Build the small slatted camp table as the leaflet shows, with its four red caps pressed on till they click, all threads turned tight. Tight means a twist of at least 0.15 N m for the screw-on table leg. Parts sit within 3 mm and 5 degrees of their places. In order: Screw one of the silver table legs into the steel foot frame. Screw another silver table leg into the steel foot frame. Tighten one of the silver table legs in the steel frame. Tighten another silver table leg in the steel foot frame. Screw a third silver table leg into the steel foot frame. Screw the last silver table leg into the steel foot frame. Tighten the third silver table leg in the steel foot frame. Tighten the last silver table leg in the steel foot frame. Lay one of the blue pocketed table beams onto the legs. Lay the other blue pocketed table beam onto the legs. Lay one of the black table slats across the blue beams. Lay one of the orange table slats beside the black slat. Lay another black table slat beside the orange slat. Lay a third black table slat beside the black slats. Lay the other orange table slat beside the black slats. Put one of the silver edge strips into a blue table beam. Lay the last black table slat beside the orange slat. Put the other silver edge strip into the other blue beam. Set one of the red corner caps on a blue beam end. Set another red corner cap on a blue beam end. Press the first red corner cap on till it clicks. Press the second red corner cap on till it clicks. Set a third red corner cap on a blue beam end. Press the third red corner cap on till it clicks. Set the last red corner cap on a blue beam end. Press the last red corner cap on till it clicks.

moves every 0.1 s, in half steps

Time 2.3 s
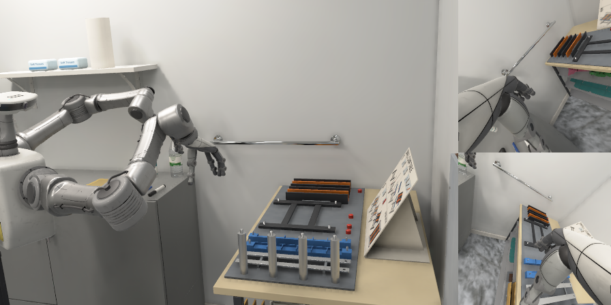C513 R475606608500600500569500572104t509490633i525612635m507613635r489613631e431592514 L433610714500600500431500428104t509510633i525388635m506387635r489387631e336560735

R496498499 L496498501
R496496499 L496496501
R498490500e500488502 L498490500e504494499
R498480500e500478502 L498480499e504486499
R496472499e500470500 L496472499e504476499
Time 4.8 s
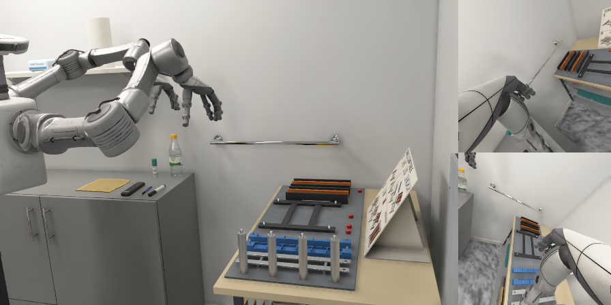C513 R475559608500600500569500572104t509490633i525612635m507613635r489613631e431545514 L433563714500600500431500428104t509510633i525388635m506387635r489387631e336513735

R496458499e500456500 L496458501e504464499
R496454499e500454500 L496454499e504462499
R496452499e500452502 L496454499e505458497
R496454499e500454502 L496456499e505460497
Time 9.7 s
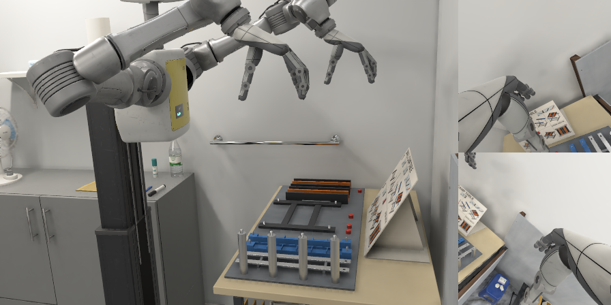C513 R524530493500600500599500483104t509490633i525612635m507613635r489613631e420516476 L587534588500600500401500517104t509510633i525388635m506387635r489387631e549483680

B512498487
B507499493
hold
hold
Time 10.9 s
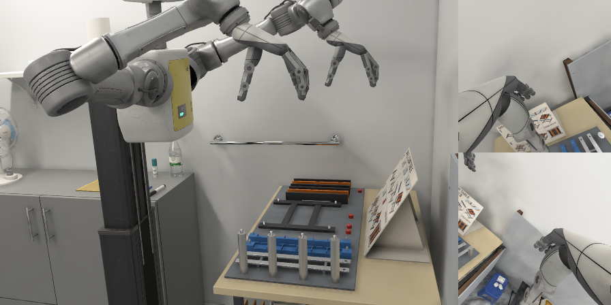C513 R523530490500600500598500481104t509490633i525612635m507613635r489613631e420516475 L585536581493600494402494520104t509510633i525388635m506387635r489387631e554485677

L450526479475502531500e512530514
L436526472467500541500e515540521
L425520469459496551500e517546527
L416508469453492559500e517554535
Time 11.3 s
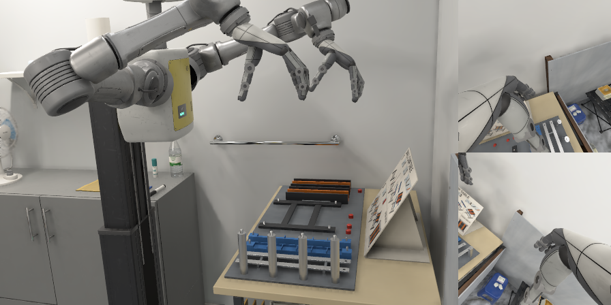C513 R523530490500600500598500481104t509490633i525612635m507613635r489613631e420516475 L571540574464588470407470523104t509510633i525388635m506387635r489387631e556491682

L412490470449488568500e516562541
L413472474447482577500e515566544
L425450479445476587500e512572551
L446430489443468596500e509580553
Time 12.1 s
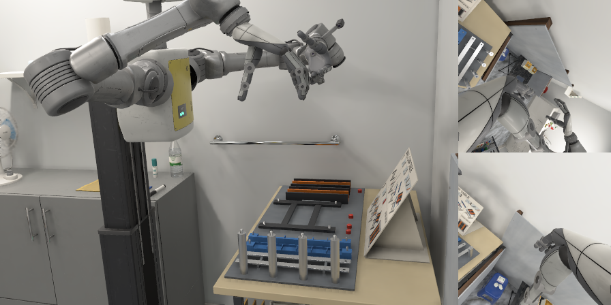C513 R523529490500600500598500481104t509490633i525612635m507613635r489613631e420516475 L559511568458467416485411543104t509510633i525388635m506387635r489387631e559518704

L617468564464442632500e481590566
L639510579471440635500e475590566
L646556594477440635500e467586568
L639608604484440636500e463580567
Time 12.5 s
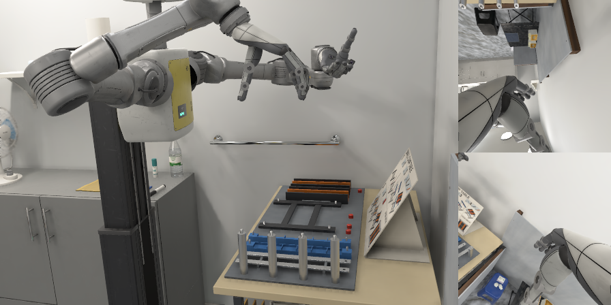C513 R523530490500600500598500481104t509490633i525612635m507613635r489613631e420516475 L591516585540450423541435564104t509510633i525388635m506387635r489387631e554534719

L613648610490442636500e457572568
L579684614498444634500e455562562
L541706618505448629500e453558559
L499714615509452623500e452550555
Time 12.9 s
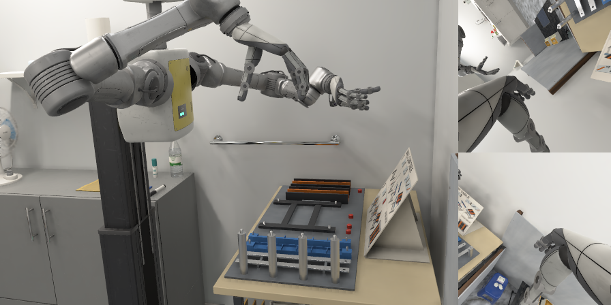C513 R523530490500600500598500481104t509490633i525612635m507613635r489613631e420516475 L608550606584504447553478582104t509510633i525388635m506387635r489387631e544547733

L457712611512456618500e451542551
L423694605517460611500e454532546
L398674597521466602500e457526541
L381648587523472593500e461520536
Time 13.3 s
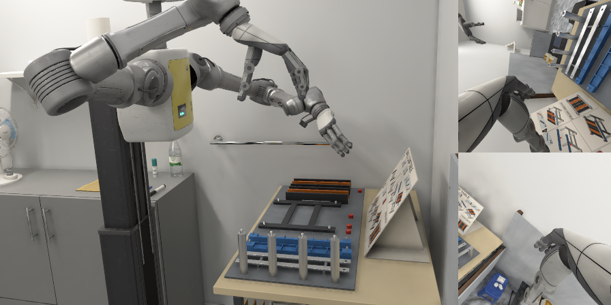C513 R523529490500600500598500481104t509490633i525612635m507613635r489613631e420516475 L590598631560577476531505595104t509510633i525388635m506387635r489387631e534555744

L375622578523476585500e466514531
L376592567520480573500e470510528
L387568559519486561500e475506523
L403550548517490552500e480506517
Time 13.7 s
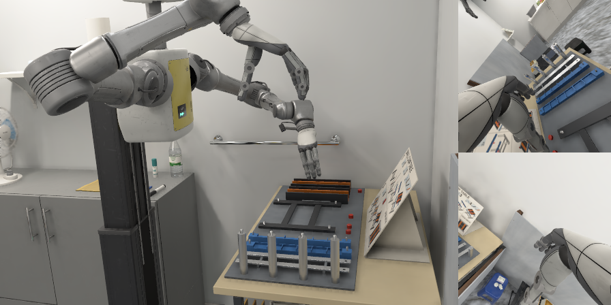C513 R523529490500600500598500481104t509490633i525612635m507613635r489613631e420516475 L564618645518598494516503599104t509510633i525388635m506387635r489387631e526558751

L421534538514494540500e486502512
L443522526509496529500e491502506
L467510516506498517500e497502503
hold
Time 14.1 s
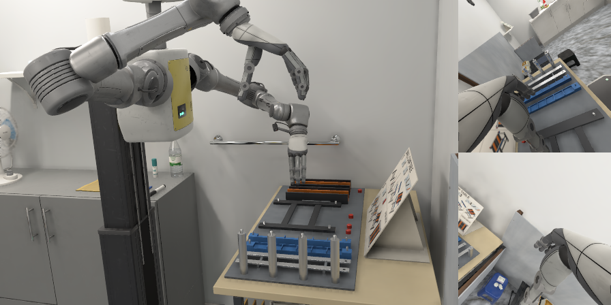C513 R523530490500600500598500481104t509490633i525612635m507613635r489613631e420516475 L554622650501600500513500599104t509510633i525388635m506387635r489387631e523559753

hold
hold
L498498500
R497500505500498500500t500501500i500499500m500498500r500498500 L498500500t500498500i500502500m500502500r500502500
R502516516500486500500t501505501i500495501m500495500r500495500 L498508500t501495501i500505501m500505500r500505500
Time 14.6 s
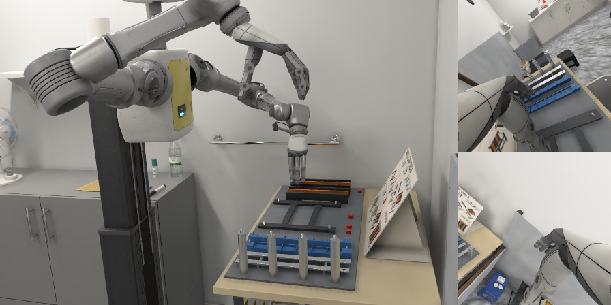C513 R523530490500600500598500482104t509490633i525612635m507612635r489613631e420516475 L554622650500600500513500599104t509509633i525388635m506388635r489387631e523559753

R507534529500472500500t501508500i500492500m500492500r500492500 L498518500500502500500t501492500i500508500m500508500r500508500
R512554542500458500500t502510500i500490500m500490500r500490500 L498528499500504500500t501491500i500509500m500510500r500510500
R517568552500446500500t502510500i500490500m500489500r500489500 L496536499500504500500t502490500i500510500m500511500r500511500
R520578557500438500500t502510500i500490500m500489500r500489500 L496542499500506500500t502490500i500510500m500511500r500511500
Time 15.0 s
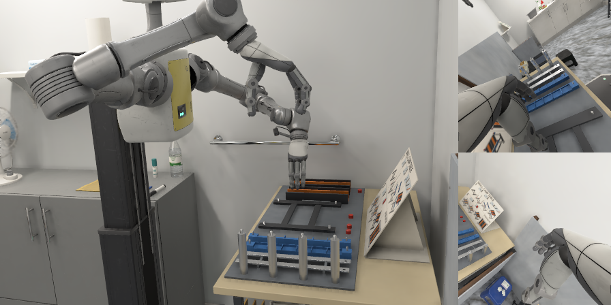C513 R526540497499600500600501510082t511502634i525600635m506601635r489601631e420519475 L553628649500600500515500599083t511499634i525400635m506399635r489399631e523562751

R521582563501434498500t502510500i500490500m500489500r500489500 L496544499500506500500t502489500i500511500m500511500r500511500
R522584565501432498500t502511500i500489500m500489500r500490500 L498544500500506498500t502489500i500511500m500511500r500511500
R521584563502432500500t502511500i500489500m500489500r500490500e546478495 L498546499500506498500t502489500i500511500m500511500r500511500
R521584561502434500500t500505500i500497500m500499500r500495500e567528490 L498544499498506500500t502490500i500510500m500511500r500510500
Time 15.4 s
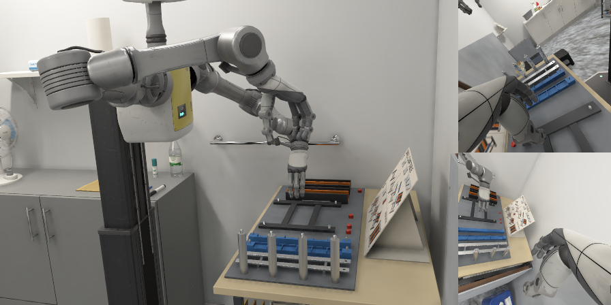C513 R531558510499600500584501555056t513515634i525586636m506587635r489588631e427515474 L553637648500600500520500598056t513485634i525414636m506413635r489413631e523567749

R523584560501434498500t501521498i499489499m500494499r500495500 L498544499500506500500t500489499i500506499m500503499r500505500
R527584559501432498500t500499500i500498500m500498500r500498500 L495544497500506500500t500502500i500501500m500501500r500501500
R529584559500432500500t500499500i500498500m500496500r500497500 L495544497500506498500t500502500i500501500m500502500r500502500
R533582558500432500500t499494501 L495544497500506498500t500499500m500500501
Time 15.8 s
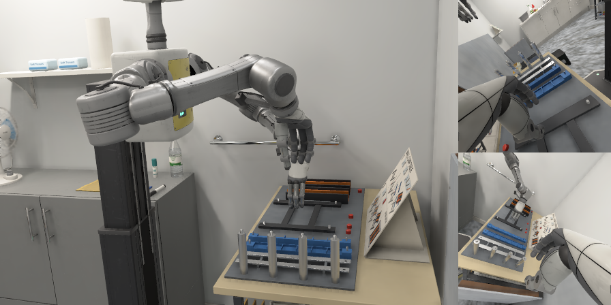C513 R537576522499600500548500588045t514521634i524581635m506583635r489583631e445536473 L553647647500600500524500597046t513481634i525419635m506418635r489418631e522572745

R534582556500432500500m500499500 L498544499500506500500t502477496i499512498m500505499
R539582552500434500500 L498544499500506500500t500500501i500501500m500501500
R543582549500434498500 L498542500500506500500t500499500i500501500m500502500
R546584546500434498500 L496538501t498510502i501494501m500499501
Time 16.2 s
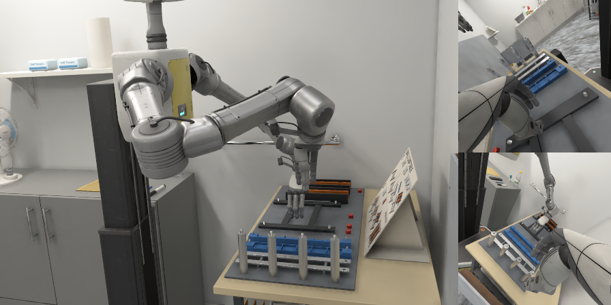C513 R544592531499600500508500600046t514520634i525582635m506582635r489582631e467554481 L553655647500600500528500596033t515472633i524424635m506421635r489420631e522576742

R548584544500434498500 L496532501500502498500
R549582542500434500500 L496522501
R547582542500434498500 L498514500
R548582544498432499500
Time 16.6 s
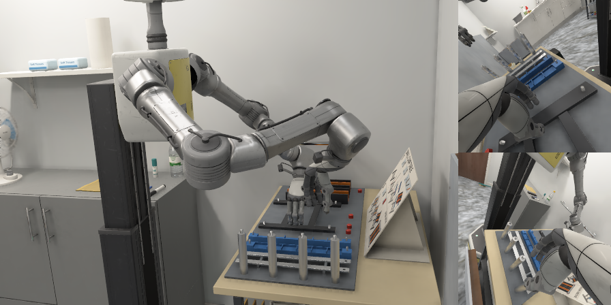C513 R555610540499600501460499592045t514520634i525582635m506582635r489582631e489564495 L552662647500600500529500596041t514478634i525420635m506420636r489420631e522579740

R547580542498434499500e602504582
R542570537500444498500e592486572
R533556527500454498500e575480562
R523540519500466498500e554490553
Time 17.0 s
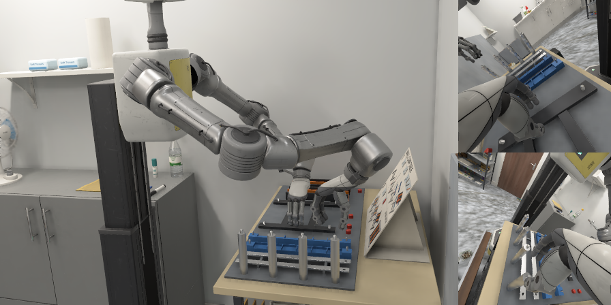C513 R565628549499600501422499563045t514520634i525582635m506582635r489582631e507563510 L553662647500600500529500596042t514478634i525420635m506420636r489420631e522579740

R515526513497476497500
R506514507
R500502502500496498500
hold
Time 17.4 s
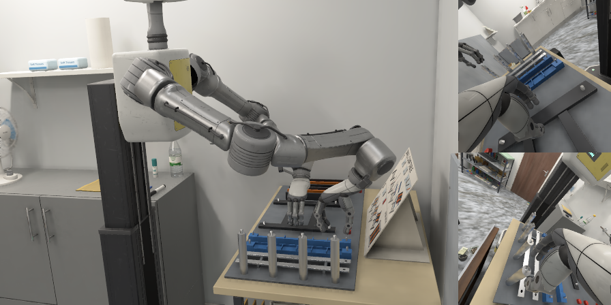C513 R568632551500600500415500553045t514520634i525582635m506582635r489582631e511563515 L552662647501600500529500596042t514478634i525420635m506420636r489420631e522579740

hold
hold
L498500500
R496498501
L496498501
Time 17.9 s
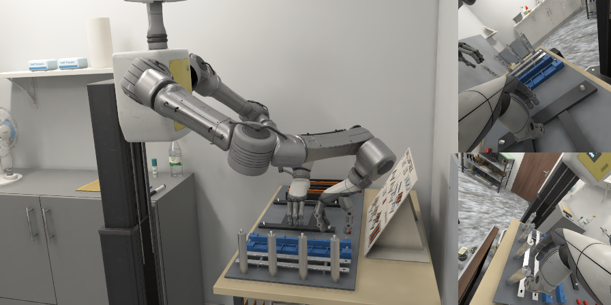C513 R568632550500600500415500553045t514520634i525582635m506582635r489582631e511563515 L552662647501600500529500596042t514478634i525420635m506420636r489420631e522579740

hold
R496498499 L496498499
hold
hold
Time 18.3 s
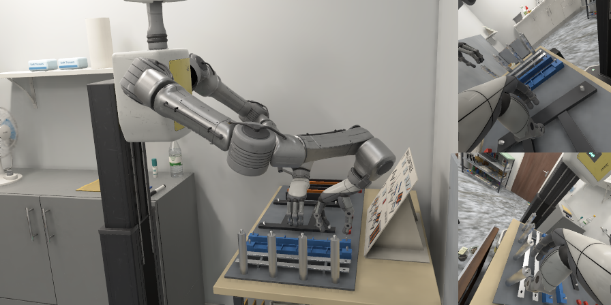C513 R567632550500600500415500553045t514520634i525582635m506582635r489582631e511563515 L552662647501600500529500596042t514478634i525420635m506420636r489420631e521579740

L498514500t501497500i500502500m500503500r500502500
L498528500t501494500i500505500m500506500r500505500
L498530500500500502500t501494500r500505500
L498520500t501495500i500505500m500506500r500505500
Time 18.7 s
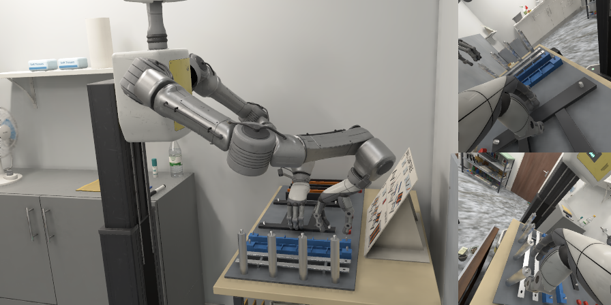C513 R567632550500600500415500553045t514520634i525582635m506582635r489582631e511563515 L552667647500600500529500596032t515473634i525424635m506425636r489424631e521581739

L498510500t501496500i500505500m500506500r500505500
Lt500501500i500505500m500501499r500505500
Lt500496499i500502500m500502499r500503500
Lt501486496i499505498m500504498
Lt502477494i499509497m500507498r500503499
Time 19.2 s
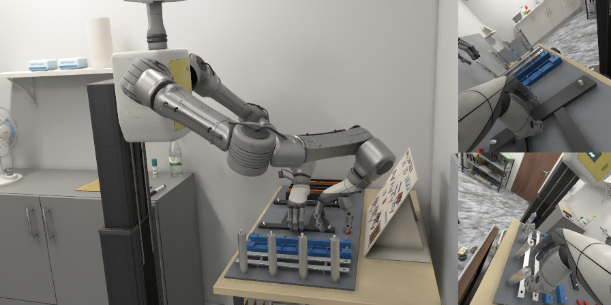C513 R567632550500600500415500553045t514520634i525582635m506582635r489582631e511563515 L552668647500600500530500596028t515472634i525428635m506427635r489428632e521581738

Lt502476493i498511497m500508498r500504499
L496500499t502477493
L494500493t502477493i499512497m500508497
L492500485t502477493
L489500474t502476493i499510497m500507498
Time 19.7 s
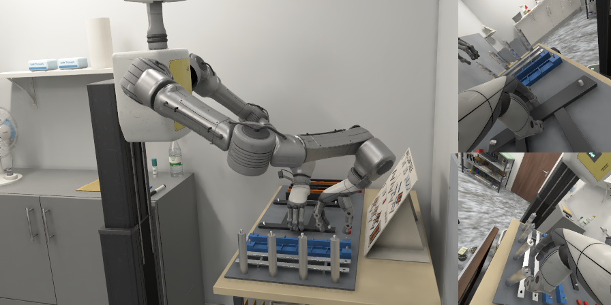C513 R567632551500600500415500553045t514520634i525582635m506582635r489582631e511563515 L552668646500600500529500596027t515473634i525430635m507429635r489429631e521582738

L487498462t502475493m500505499
L485498454t503473492i499508497m500504498r500503499
L484498450t503470492
L486498452t504466492i500502500
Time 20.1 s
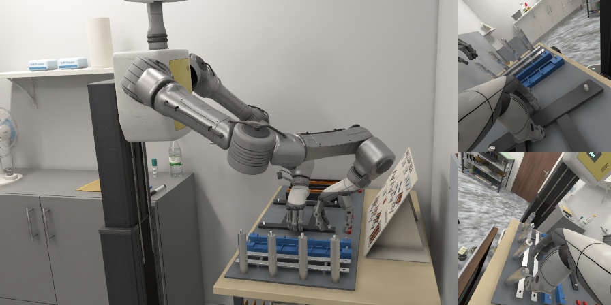C513 R567631552500600499415500553045t514520634i525582635m506582635r489582631e511563515 L551668643500600502529498596033t512486635i524439632m507435633r489433630e522584735

L487498456t505461491
L491500461t505458492m500500501
Lt505457492
R497498497 L491498471t505456492
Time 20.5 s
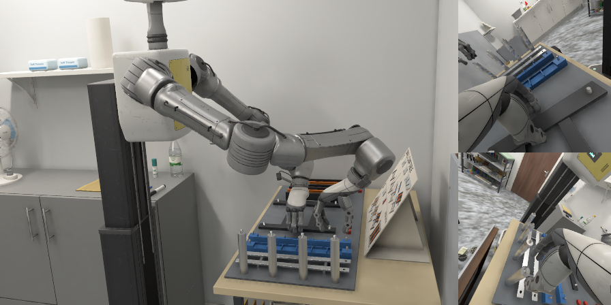C513 R567631551500600500415500553045t514520634i525582635m506582635r489582631e511563515 L550668640500600503528498596038t512491635i524439633m507435633r489433630e522585733

Lt505457492
Lt505457492
Lt505457492
Lt505458492
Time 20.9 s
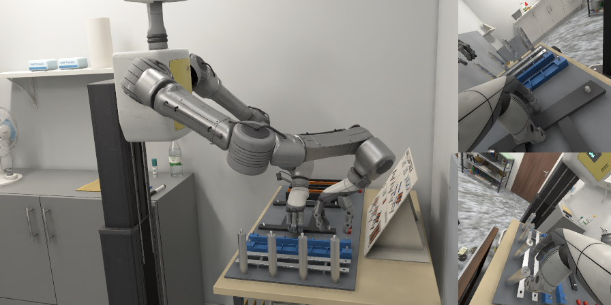C513 R567631551500600500415500553045t514520634i525582635m506582635r489582631e511563515 L550668640500600502529498596035t512488635i524439633m507435633r489433630e522585733

L497498497500500500500t505459492
Lt505460491
Lt504464491
Lt504468492
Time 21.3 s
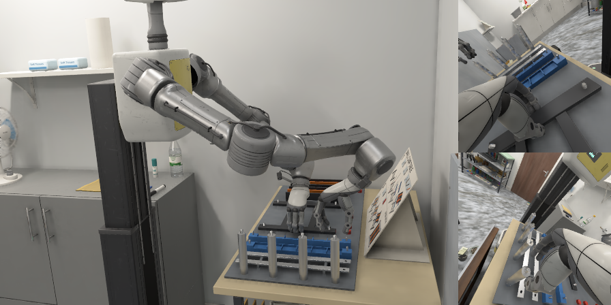C513 R567631551500600500416500553045t514520634i525582635m506582635r489582631e511563514 L551668641501600504528496596028t514480635i524437633m507435634r489433630e522584734

Lt504468492
Lt502479496i500502499
L489498480t500495500i500501500
L488498474496502501500t500501500i500499500
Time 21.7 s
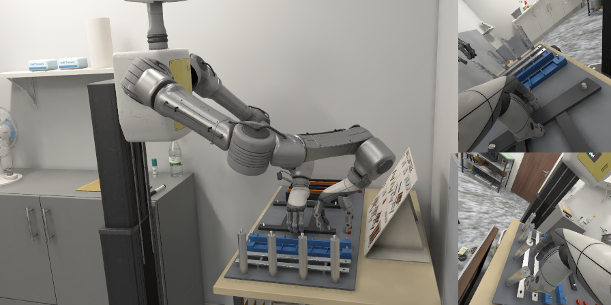C513 R567631551500600500415500553045t514520634i525582635m506582635r489582631e511563514 L551668641500600503528497596030t513482635i524437633m507435634r489433630e522584733

L486498468m500499500r500499500
L488498468496502501500t501494499i500498500m500498500r500498500
L489498470494502501500t502490500i500498500
L490498469i500496500m500496500r500496500
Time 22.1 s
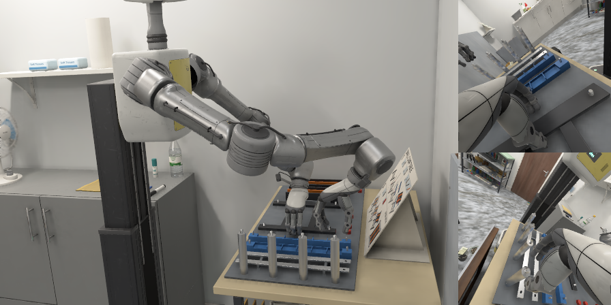C513 R567631551500600500415500553045t514520634i525582635m506582635r489582631e511563515 L549668637500600502529498596049t510500634i524435633m507433634r489432630e522586731

L490496469494502499500t503481500i500490501m500489501r500490501
L491496471t505472500i501489502m500489502r500490501
Lt506465498i501491501m500492501r500492501
Lt507460497i501495501m500496501
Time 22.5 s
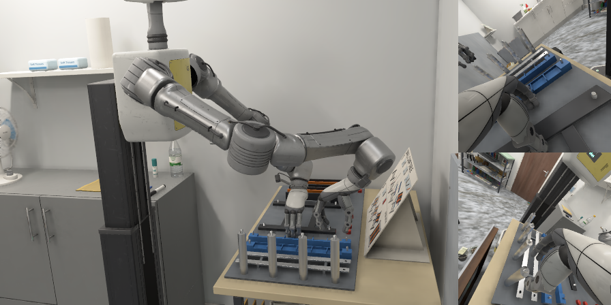C513 R567631551500600500415500553045t514520634i525582635m506582635r489582631e511563515 L548669636500600501529499596065t510504633i525424635m507422635r489421631e522587731

Lt508456495i500497500
Lt508454493
Lt508453492i500499500
Lt509453492
